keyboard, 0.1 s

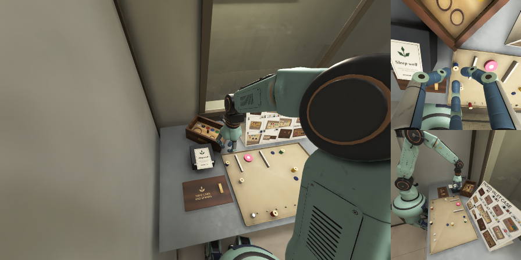R 159 541 366, 3 100 -8, 98 -5 -21, 23, tips 0 -19 146, 17 10 147, -17 10 147. Base. Camera 665, 0 75 66, 100 0 0

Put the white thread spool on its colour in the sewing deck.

> d11 s21 k1 q3
